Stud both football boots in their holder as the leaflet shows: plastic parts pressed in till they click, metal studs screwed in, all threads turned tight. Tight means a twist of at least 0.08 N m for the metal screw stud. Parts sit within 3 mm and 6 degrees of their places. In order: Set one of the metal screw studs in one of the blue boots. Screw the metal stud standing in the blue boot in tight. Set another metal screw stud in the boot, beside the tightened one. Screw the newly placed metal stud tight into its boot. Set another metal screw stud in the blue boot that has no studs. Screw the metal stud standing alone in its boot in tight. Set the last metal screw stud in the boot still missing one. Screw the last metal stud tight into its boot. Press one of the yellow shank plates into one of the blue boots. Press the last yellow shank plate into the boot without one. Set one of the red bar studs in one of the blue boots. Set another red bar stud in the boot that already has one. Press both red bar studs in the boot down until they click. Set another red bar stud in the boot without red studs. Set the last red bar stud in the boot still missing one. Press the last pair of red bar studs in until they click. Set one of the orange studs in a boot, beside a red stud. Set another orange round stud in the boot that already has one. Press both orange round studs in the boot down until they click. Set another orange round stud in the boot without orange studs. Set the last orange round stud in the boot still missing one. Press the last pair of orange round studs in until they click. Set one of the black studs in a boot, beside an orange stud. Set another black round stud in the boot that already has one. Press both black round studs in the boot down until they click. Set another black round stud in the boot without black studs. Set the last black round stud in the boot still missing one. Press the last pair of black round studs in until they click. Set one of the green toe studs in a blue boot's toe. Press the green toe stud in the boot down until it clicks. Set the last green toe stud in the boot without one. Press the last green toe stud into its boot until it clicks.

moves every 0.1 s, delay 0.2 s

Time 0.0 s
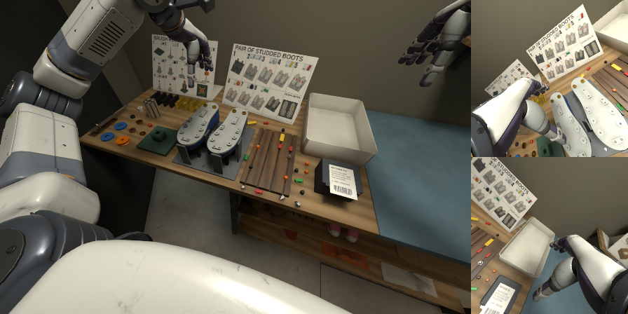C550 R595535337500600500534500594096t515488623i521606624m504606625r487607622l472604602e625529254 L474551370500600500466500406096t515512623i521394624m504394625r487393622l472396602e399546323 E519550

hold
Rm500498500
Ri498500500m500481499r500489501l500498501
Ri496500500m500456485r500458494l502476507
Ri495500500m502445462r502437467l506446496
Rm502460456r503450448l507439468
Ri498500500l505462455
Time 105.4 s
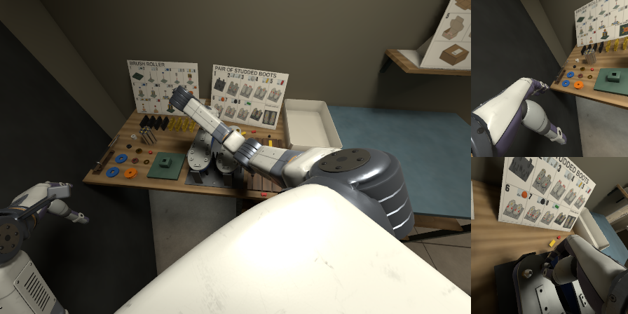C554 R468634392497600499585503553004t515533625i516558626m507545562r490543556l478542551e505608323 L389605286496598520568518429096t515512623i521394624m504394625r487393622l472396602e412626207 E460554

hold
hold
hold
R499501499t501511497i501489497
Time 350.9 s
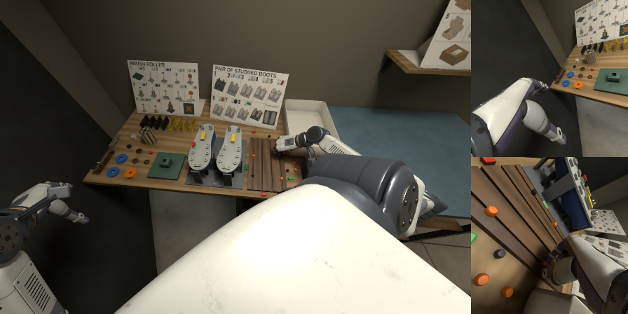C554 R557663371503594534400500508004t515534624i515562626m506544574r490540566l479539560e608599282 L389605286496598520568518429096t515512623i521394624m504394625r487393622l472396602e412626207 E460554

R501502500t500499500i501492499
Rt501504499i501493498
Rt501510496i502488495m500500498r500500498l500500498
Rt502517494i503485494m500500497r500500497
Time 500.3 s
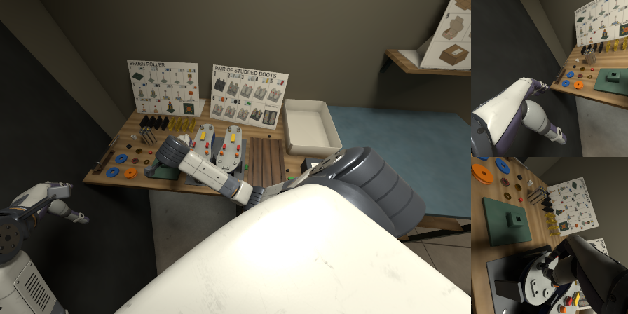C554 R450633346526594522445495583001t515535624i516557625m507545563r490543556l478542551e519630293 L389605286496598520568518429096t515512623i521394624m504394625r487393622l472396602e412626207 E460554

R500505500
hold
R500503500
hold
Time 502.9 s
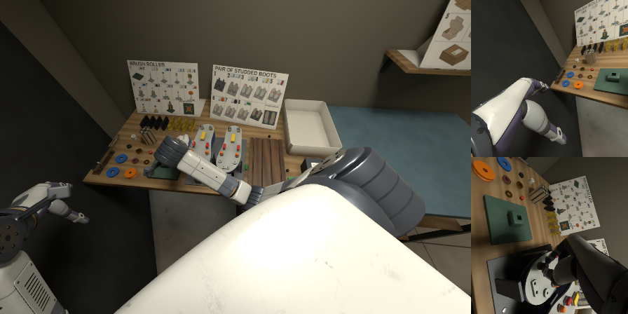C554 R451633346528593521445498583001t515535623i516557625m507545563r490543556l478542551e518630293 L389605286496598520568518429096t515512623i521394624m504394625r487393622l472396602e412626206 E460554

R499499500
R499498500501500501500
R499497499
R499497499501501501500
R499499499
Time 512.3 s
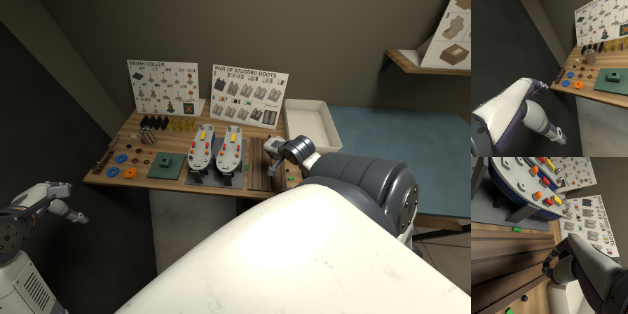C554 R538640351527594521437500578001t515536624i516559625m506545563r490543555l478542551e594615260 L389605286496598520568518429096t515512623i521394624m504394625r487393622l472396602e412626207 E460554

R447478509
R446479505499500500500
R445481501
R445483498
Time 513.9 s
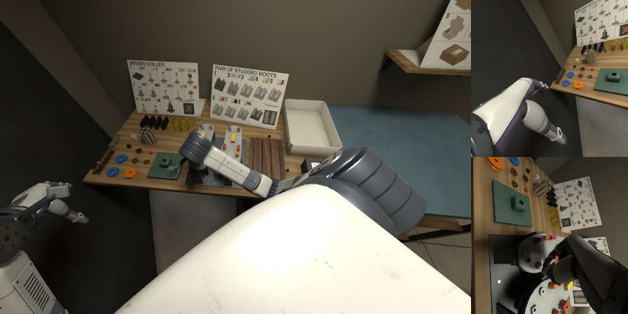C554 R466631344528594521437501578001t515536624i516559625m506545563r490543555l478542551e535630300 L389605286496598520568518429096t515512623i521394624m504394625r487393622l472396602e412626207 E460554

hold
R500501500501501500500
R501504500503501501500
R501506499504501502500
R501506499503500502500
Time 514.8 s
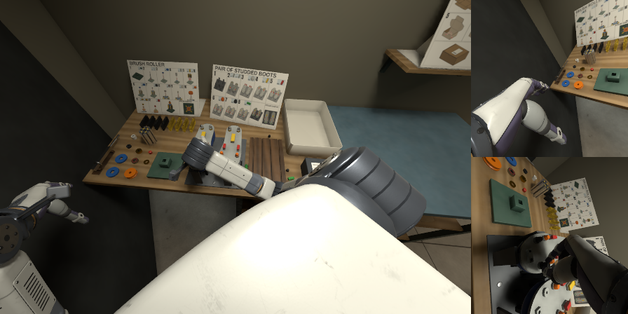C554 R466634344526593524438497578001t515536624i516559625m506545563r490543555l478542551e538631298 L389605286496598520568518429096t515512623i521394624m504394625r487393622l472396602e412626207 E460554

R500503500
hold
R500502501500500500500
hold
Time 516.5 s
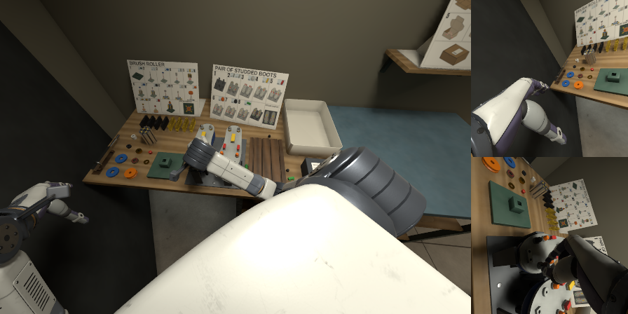C554 R467633344524594525438495578001t516536624i516559626m506545563r490543555l478542551e539631298 L389605286496598520568518429096t515512623i521394624m504394625r487393622l472396602e412626207 E460554

R500505500
R500504500
hold
hold
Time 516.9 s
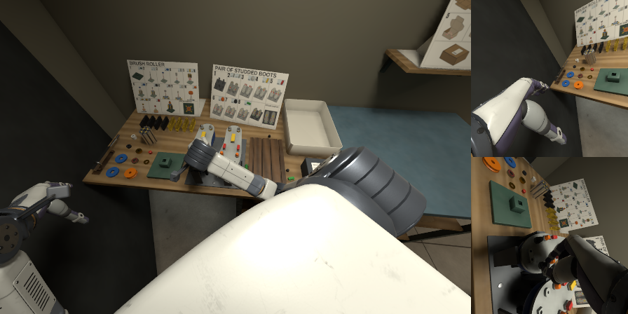C554 R467634344524594525438495578001t516536624i516559626m506545563r490543555l478542551e540631297 L389605286496598520568518429096t515512623i521394624m504394625r487393622l472396602e412626207 E460554

hold
Rt500506498i501493498
Rt500501500i500498500
Rt500499500i500502500
Rt500497500i500504500
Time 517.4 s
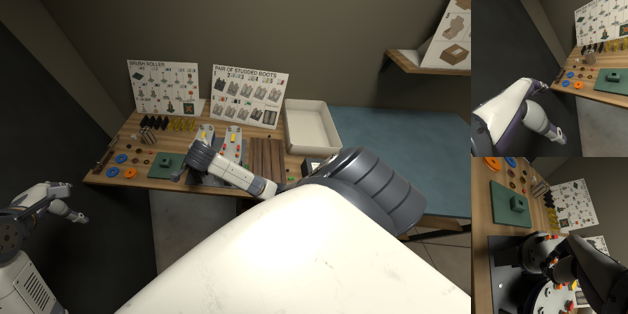C554 R467635344524594525438495578002t516536624i516560626m506545563r490543555l478542551e540631297 L389605286496598520568518429096t515512623i521394624m504394625r487393622l472396602e412626207 E460554

Rt500493500i500506500m500500501r500499501l500500501
Rt499483500i499515500m500498504r500498504l500499504
Rt499486500i499512499m500497506l501497504
Rm500500506r500498506l501499504
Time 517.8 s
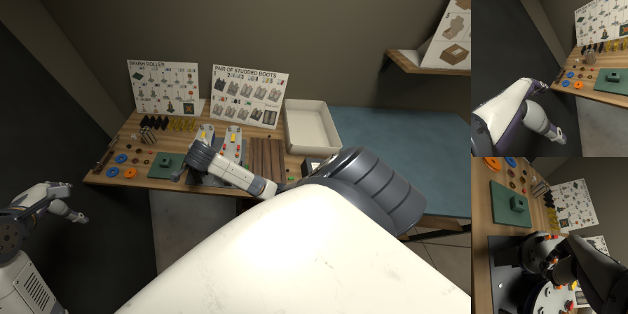C554 R467635344524594525438495578009t516531624i516565626m506545563r490543556l478542551e540631297 L389605286496598520568518429096t515512623i521394624m504394625r487393622l472396602e412626207 E460554

Rm500500506r500500504
Rm500501505r500500502l500500502
Rm500500504r500500502l500500502
Rr500500502
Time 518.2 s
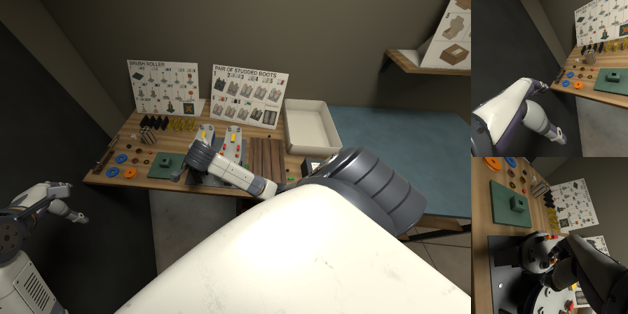C554 R467635344524594525438495578026t515519624i515575625m506543572r490541562l478540556e540631297 L389605286496598520568518429096t515512623i521394624m504394625r487393622l472396602e412626207 E460554

R500500500500499500500r500500502l500500502
R499497500499497501500r500500502
R499494500498495502500l501500501
R498493501498493502500l501500501
R498494501497491502500
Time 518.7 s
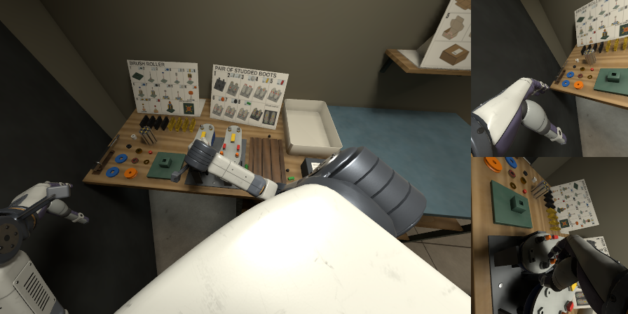C554 R467634344523594525437495577026t515519624i515576625m506544574r490541565l478540558e540631297 L389605286496598520568518429096t515512623i521394624m504394625r487393622l472396602e412626207 E460554

R497495501497490503500l500499501
R497495501496489503500
R497495502495488503500
R496495502494487503500
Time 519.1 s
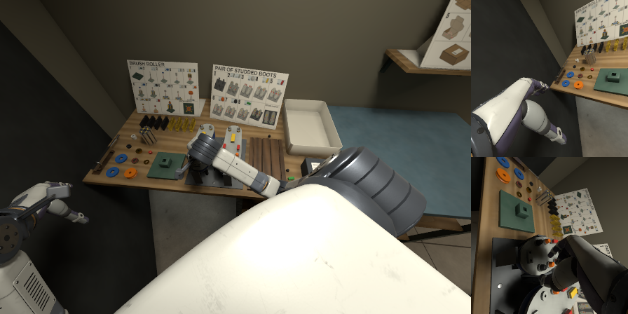C554 R465632344517596524429495570026t515519624i515576625m506544574r490541566l479539559e542631299 L389605286496598520568518429096t515512623i521394624m504394625r487393622l472396602e412626207 E460554

R495496503494485503500
R495496503493484503500
R494496503492482503500
R494496503492481503500
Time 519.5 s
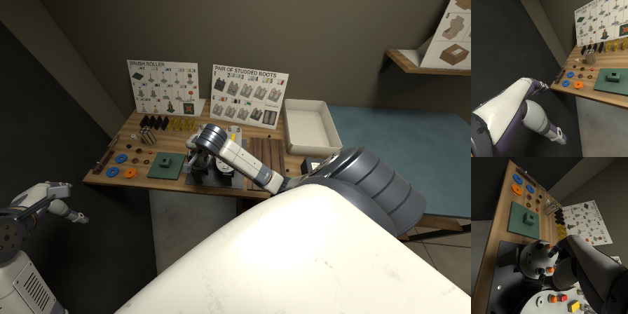C554 R464630345510598519418497557026t515519624i515576625m506544574r490541566l478539560e544629302 L389605286496598520568518429096t515512623i521394624m504394625r487393622l472396602e412626207 E460554

R493497503491479503500
R493498504490479502500
R494501503491481501500
R496502502493485501500
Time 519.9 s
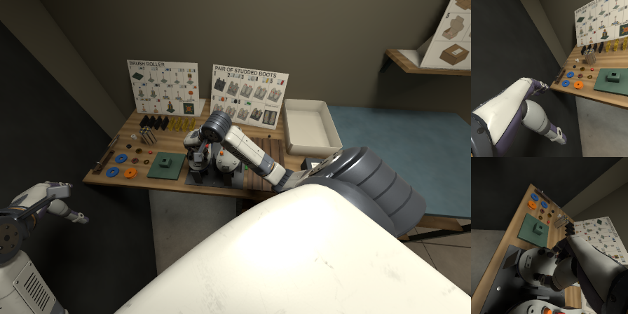C554 R461629346502599510406499534026t515519624i515576625m506544574r490541566l478539560e546626308 L389605286496598520568518429096t515512623i521394624m504394625r487393622l472396602e412626207 E460554

R498502501496491501500
hold
hold
hold
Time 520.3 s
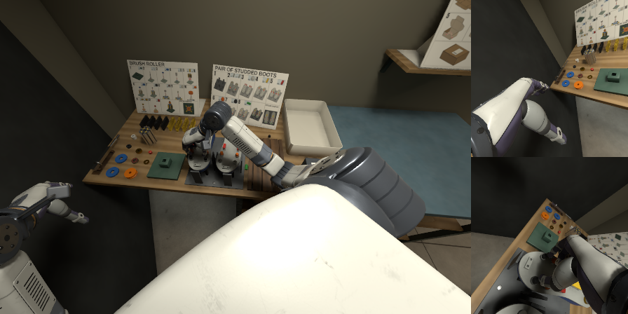C554 R459629346500600501401500513026t515519624i515576625m506544574r490541566l478539560e545623313 L389605286496598520568518429096t515512623i521394624m504394625r487393622l472396602e412626207 E460554

hold
hold
R500501499
hold
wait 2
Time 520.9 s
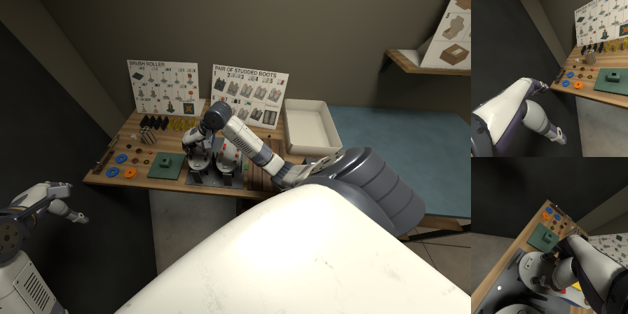C554 R459629346499600501401499513026t515519624i515576625m506544574r490541566l478539560e545624313 L389605286496598520568518429096t515512623i521394624m504394625r487393622l472396602e412626207 E460554

R500504501
R500507501499499500500
R500510501
R500510500
R500511500
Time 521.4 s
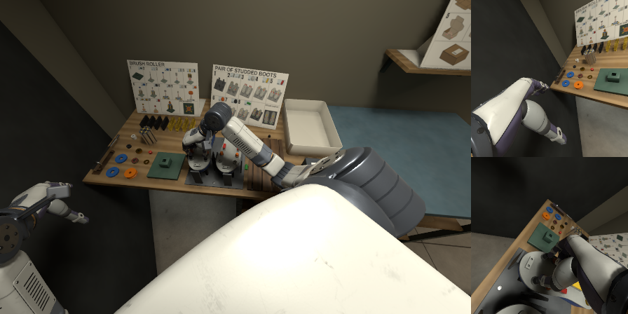C554 R459631346500600500401500513026t515519624i515576625m506544574r490541566l478539560e545624313 L389605286496598520568518429096t515512623i521394624m504394625r487393622l472396602e412626207 E460554

R501513500i500500501
hold
R501513501
hold
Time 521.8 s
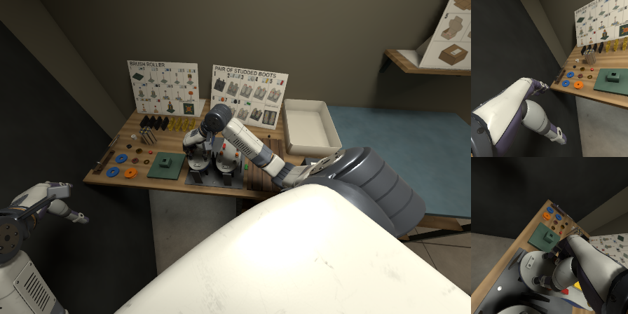C554 R458632347499600500401499513026t515519624i515575625m506544574r490541566l478539560e545624313 L389605286496598520568518429096t515512623i521394624m504394625r487393622l472396602e411626208 E460554

hold
Rt499500501
R500515501499500498500
R500518501
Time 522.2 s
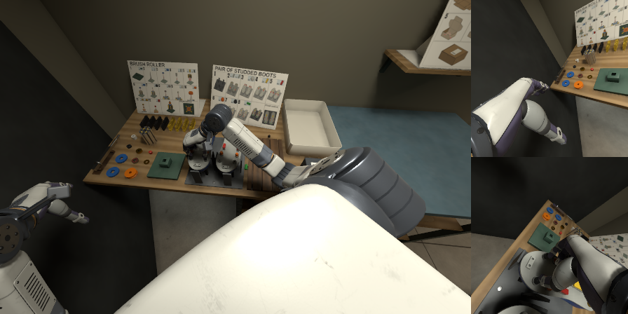C554 R458632347498600500401498513025t515519624i515575625m506544574r490541566l478539560e545624313 L389605286496598520568518429096t515512623i521394624m504394625r487393622l472396602e411626207 E460554

R500520501499500497500
R501522500
R501523501499500497500
R501523501499500496500
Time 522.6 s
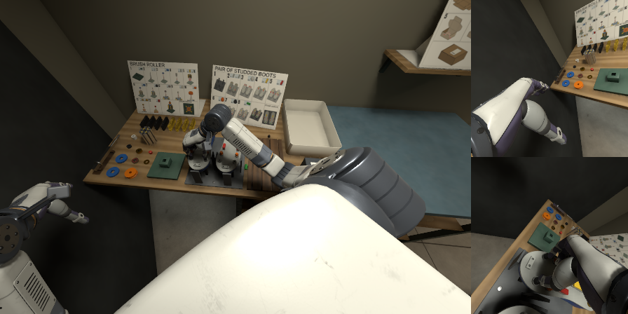C554 R458632347499600501401499513026t515518625i515574625m506544574r490541566l478539560e545624314 L389605286496598520568518429096t515512623i521394624m504394625r487393622l472396602e411626208 E460554

R501523501498500496500i501502501
R501523501498500495500i501502501
R502520501498500497500t500502500
R503514501499500499500i501503501
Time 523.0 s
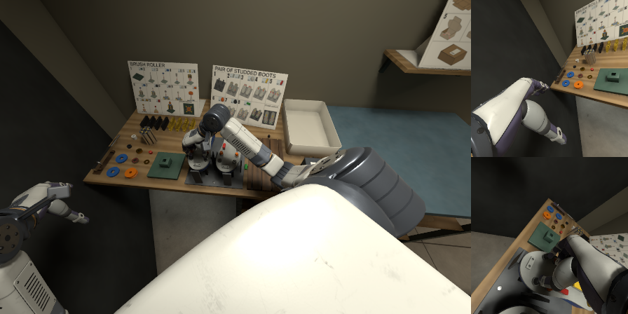C554 R458632347500600501401500513027t515517625i515574625m507544574r490541566l478539560e544624314 L389605287496598521568518429096t515512623i521394624m504394625r487393622l472396602e411626208 E460554

R503509501499500501500t500503499
R502503500
R501498500
R500492500
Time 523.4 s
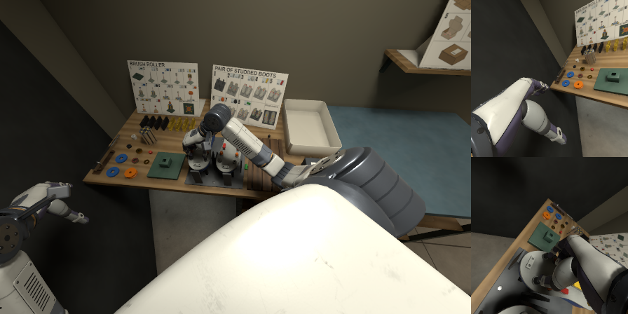C554 R458632347499600500401499513026t515518625i515575625m506544574r490541566l478539560e545624313 L389605286496598520568518429096t515512623i521394624m504394625r487393622l472396602e411626207 E460554

R499489500t500499500
Ri499499499
Ri499498499
hold
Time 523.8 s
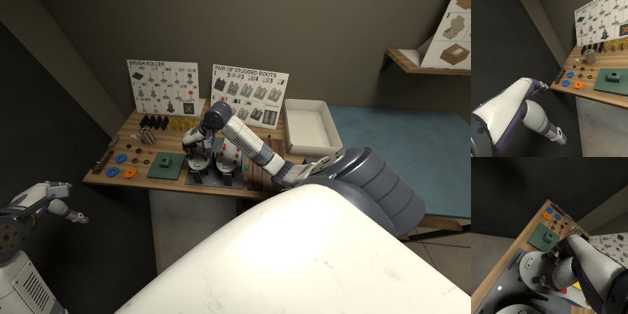C554 R459629346499600500401500513026t515520624i516577626m506544574r490541566l478539560e545623313 L389605286496598520568518429096t515512623i521394624m504394625r487393622l472396602e412626207 E460554

hold
R500500500
hold
R500499500
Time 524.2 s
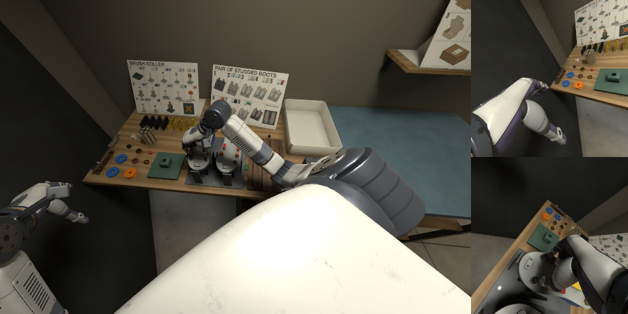C554 R459629346500600500401500513025t515519624i515575625m506544574r490541566l478539560e545623314 L389605286496598520568518429096t515512623i521394624m504394625r487393622l472396602e412626207 E460554

hold
hold
hold
R513496501502506500500t500504500i500496500
R527492502504514499500e518504489
